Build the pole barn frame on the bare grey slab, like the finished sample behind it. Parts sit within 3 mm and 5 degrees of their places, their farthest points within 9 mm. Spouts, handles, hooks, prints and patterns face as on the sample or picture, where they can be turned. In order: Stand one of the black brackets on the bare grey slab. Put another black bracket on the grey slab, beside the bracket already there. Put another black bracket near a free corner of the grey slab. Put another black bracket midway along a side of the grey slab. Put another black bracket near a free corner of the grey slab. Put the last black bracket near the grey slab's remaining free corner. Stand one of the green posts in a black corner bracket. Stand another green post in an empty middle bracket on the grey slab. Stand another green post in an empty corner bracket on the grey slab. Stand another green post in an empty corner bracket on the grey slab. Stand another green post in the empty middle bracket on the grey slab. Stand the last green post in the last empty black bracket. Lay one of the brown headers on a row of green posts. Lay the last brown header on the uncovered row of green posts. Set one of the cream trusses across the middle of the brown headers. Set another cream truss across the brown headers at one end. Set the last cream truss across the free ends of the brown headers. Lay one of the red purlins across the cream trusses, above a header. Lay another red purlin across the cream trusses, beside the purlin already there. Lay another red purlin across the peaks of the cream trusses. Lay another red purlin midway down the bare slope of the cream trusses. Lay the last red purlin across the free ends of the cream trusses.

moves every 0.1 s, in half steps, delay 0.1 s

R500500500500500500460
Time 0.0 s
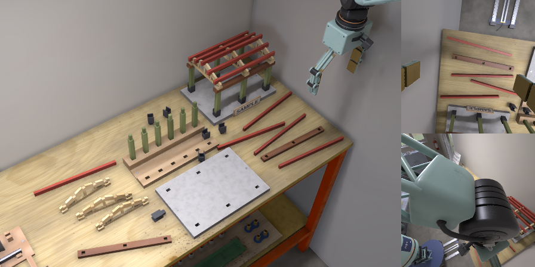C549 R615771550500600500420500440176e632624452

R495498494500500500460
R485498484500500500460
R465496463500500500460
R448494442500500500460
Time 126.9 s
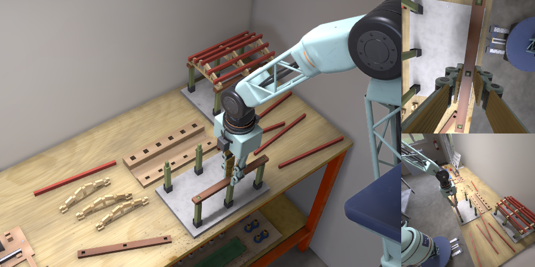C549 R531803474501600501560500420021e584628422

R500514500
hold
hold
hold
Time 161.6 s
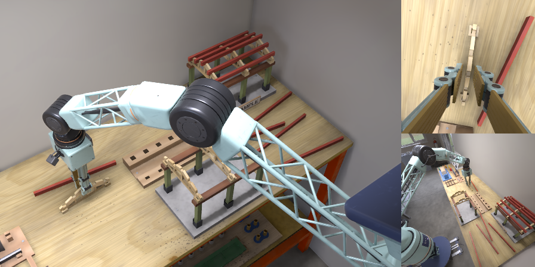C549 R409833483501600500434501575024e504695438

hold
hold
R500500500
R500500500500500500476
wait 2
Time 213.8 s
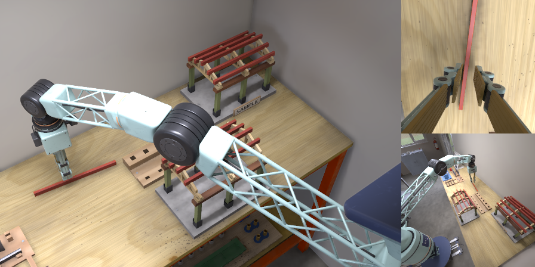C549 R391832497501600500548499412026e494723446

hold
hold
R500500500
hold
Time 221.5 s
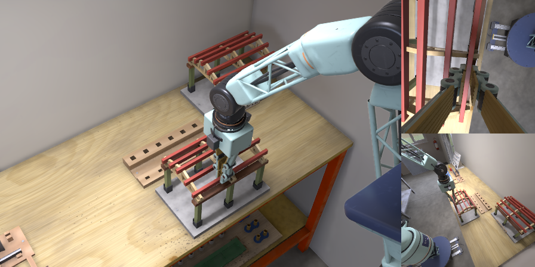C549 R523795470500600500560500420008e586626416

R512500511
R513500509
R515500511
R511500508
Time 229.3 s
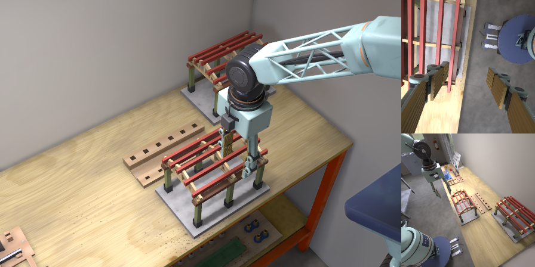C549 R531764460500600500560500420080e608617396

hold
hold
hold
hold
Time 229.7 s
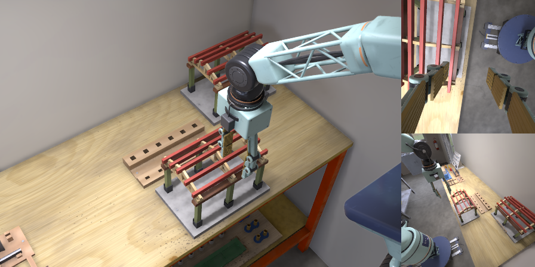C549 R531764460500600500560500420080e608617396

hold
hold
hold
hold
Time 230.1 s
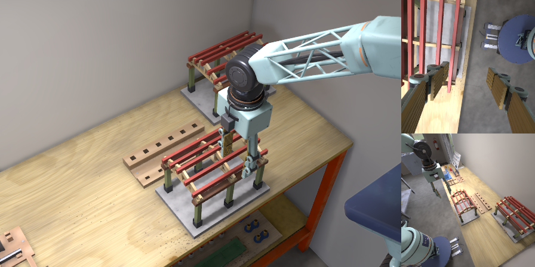C549 R531764460500600500560500420080e608617396

done
